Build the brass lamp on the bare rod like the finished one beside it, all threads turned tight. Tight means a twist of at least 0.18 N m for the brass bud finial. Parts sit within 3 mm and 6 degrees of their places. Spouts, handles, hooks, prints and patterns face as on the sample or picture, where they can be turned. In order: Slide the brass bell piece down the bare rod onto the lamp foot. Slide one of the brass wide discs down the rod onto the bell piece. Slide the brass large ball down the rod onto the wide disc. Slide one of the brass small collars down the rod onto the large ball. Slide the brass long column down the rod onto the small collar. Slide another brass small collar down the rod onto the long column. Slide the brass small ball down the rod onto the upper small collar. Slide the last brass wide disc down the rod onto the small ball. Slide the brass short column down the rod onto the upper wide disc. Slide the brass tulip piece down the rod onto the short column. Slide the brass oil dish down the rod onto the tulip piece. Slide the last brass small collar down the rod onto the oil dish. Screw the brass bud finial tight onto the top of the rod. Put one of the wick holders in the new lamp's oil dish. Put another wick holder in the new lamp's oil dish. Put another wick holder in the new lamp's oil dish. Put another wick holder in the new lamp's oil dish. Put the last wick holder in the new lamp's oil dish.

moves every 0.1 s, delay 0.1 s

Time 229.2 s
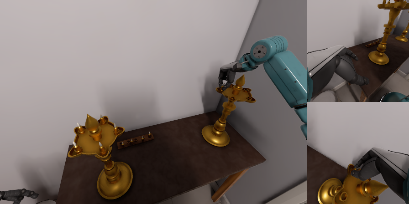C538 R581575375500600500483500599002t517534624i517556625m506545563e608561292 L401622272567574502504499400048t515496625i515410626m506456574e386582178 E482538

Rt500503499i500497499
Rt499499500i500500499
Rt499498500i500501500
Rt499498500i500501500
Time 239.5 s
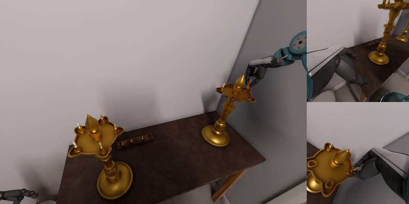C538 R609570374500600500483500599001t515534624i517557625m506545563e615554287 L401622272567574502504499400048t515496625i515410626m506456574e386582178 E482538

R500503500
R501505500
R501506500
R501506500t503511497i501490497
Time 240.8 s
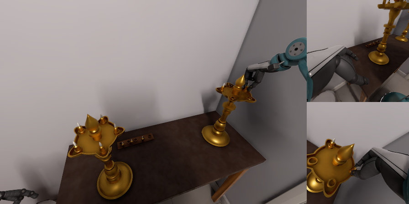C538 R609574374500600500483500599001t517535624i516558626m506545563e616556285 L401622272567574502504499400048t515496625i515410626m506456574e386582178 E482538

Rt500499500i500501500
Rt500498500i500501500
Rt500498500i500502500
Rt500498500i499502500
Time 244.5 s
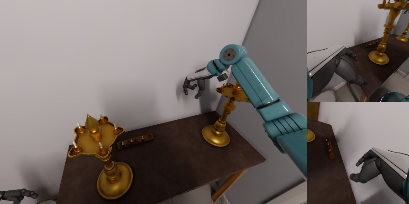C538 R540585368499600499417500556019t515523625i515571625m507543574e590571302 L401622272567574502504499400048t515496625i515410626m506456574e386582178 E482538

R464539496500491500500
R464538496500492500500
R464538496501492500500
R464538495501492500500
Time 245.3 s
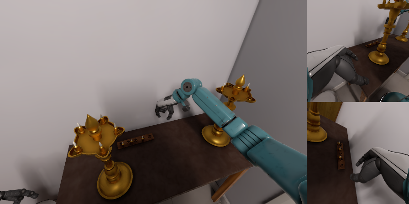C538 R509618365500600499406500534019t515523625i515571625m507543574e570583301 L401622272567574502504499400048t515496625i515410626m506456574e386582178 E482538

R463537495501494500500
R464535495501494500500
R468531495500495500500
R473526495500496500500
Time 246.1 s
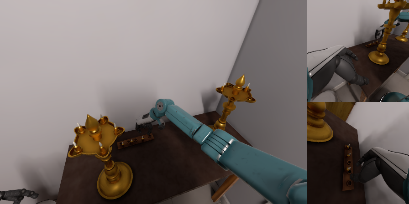C538 R486641361501600500402501522019t515523625i515571625m507543574e551586301 L401622272567574502504499400048t515496625i515410626m506456574e386582178 E482538

hold
hold
R497511497t500505500i500495500
R495521494t500506500
R495522495i500495500
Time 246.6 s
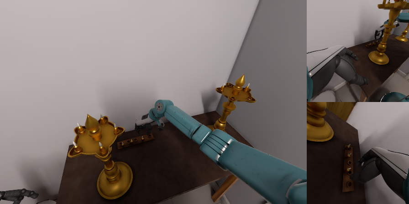C538 R486644361500600500402500522015t515526625i515568625m507543574e549587300 L401622272567574502504499400048t515496625i515410626m506456574e386582178 E482538

R497517498t500505500i500495500
R498512499t500505500i500495500
R500508499i501494500
Rt500505500i501494500
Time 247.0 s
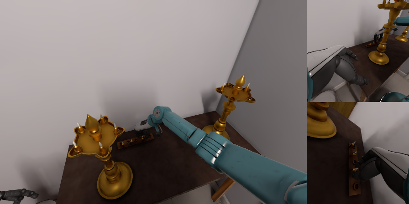C538 R484650360500600500402500522006t515532625i515563626m507543574e547587299 L401622272567574502504499400048t515496625i515410626m506456574e386582178 E482538

R500501500t500505500i501494500
Rt500505500i501494500
Rt500503499i500496499
Rt501507497i501493497m500500498
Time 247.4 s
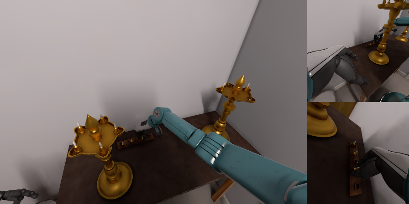C538 R484651360500600500402500522001t515534625i516558627m507543574e547587299 L401622272567574502504499400048t515496625i515410626m506456574e386582178 E482538

Rt501511496i501490496m500500497
Rm500500497
Rt501511496i502489496m500500497
Rm500500497
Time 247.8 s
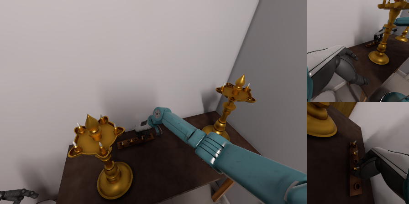C538 R484651360500600500402500522000t515535624i516557626m507543571e547587299 L401622272567574502504499400048t515496625i515410626m506456574e386582178 E482538

Rt501511497m500500497
hold
Rm500500497
R500499500
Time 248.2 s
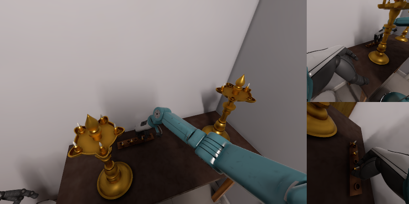C538 R484651360500600500402500522000t515535624i516557625m507544568e547587299 L401622272567574502504499400048t515496625i515410626m506456574e386582178 E482538

R500494500m500500497
R501489500
R502484500500501501500m500501498
R504479500
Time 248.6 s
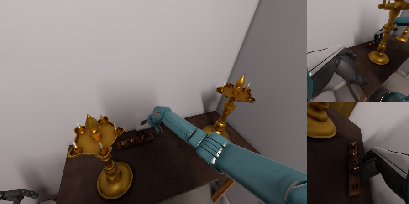C538 R485648360500600500402500522000t515535624i516557625m507544565e549587299 L401622272567574502504499400048t515496625i515410626m506456574e386582178 E482538

R509470501500502500500
R514462502500503500500
R519457501499503500500
R524454501499503500500
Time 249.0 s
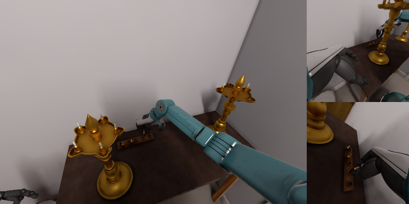C538 R489634360500600501403500525001t515535624i516557625m507545564e558587300 L401622272567574502504499400048t515496625i515410626m506456574e386582178 E482538

R527454501500503500500
R530455501500503500500e529487506
R532456501499503500500
R534458501499502500500
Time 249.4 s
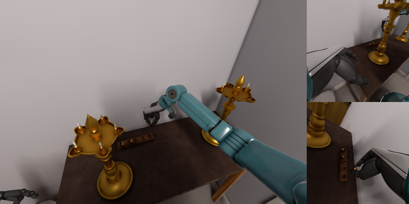C538 R501615360500600501405500530001t515535624i516557625m507545564e570582302 L401622272567574502504499400048t515496625i515410626m506456574e386582178 E482538

R536460501499502500500
R537461501500503500500
R538462501500503500500
R539463500500503500500
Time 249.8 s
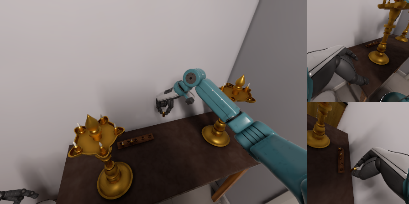C538 R516598360500600501406499534001t515535624i516557625m507545564e581576303 L401622272567574502504499400048t515496625i515410626m506456574e386582178 E482538

R541464500499504500500
R542466500499504500500
R543468500500504500500
R544470500500504499500
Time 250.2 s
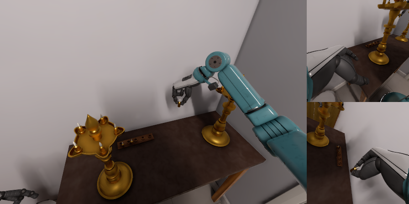C538 R534583360499600500408499539001t515535624i516557625m507545564e591569301 L401622272567574502504499400048t515496625i515410626m506456574e386582178 E482538

R546471500499505499500
R547473500499505500500
R549477499500505500500
R550482498500506500500
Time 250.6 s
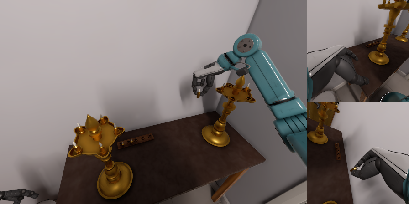C538 R554571360499600500411499545001t515535624i516557625m507545564e601562298 L401622272567574502504499400048t515496625i515410626m506456574e386582178 E482538

R552488498500507500500
R552494498500507499500
R546501497500506499500
R537507497500505500500
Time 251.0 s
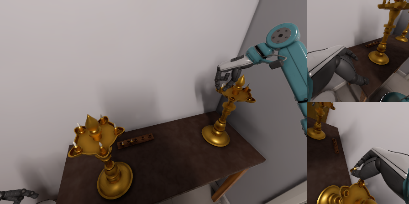C538 R575566359500600500416500553001t515535624i516557625m507545564e610558291 L401622272567574502504499400048t515496625i515410626m506456574e386582178 E482538

R526509498500504500500
R516508499
R507505500500501499500
R502502500
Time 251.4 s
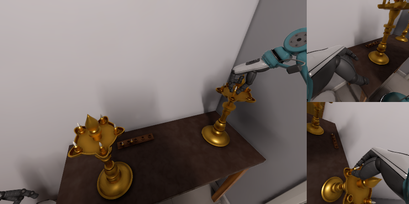C538 R585570358500600500418499557001t515535624i516557625m507545564e614558287 L401622272567574502504499400048t515496625i515410626m506456574e386582178 E482538

hold
R500500500
hold
R500502500
R500505500
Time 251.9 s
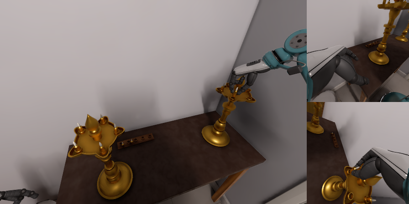C538 R586570358500600500418500558001t515535624i516557625m507545564e614558286 L401622272567574502504499400048t515496625i515410626m506456574e386582178 E482538

R500506500
R500506500
R500506500
R500506500
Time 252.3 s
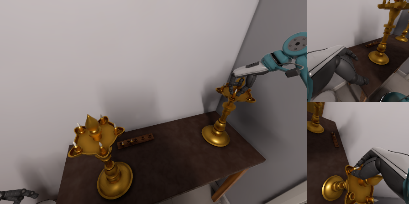C538 R586572358500600500418500558001t515535624i516557625m507545564e614560286 L401622272567574502504499400048t515496625i515410626m506456574e386582178 E482538

R500506500
R500505500
hold
hold
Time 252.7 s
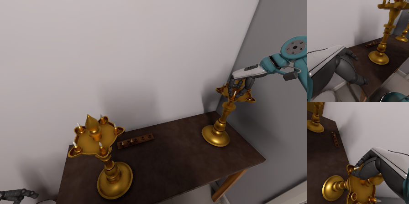C538 R586575358500600500418500558001t515535624i516557625m507545564e615560285 L401622272567574502504499400048t515496625i515410626m506456574e386582178 E482538

hold
Rt501506498i501495498
Rt499500500i500499500
Rt500499500i500501500
Rt500498500i500501500
Rt501498500i500502500
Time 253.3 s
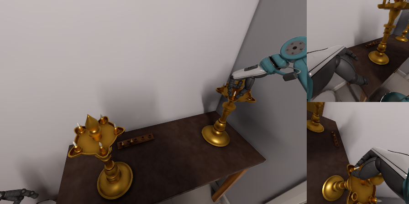C538 R586575358500600500418500558003t515534625i516559626m507545564e615560285 L401622272567574502504499400048t515496625i515410626m506456574e386582178 E482538

Rt500497500i499503500
Rt500493500i499508500m500500502
Rt500491500i500510500m500500504
Ri500508500m500499504
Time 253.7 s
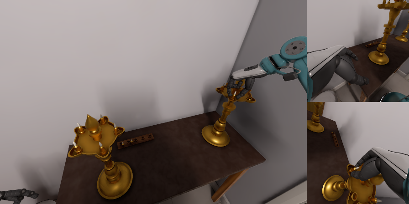C538 R586575358500600500418500558011t515529625i515565626m507545565e615560285 L401622272567574502504499400048t515496625i515410626m506456574e386582178 E482538

Rm500497505
Rm499500506
Rm499500505
Rm500500502
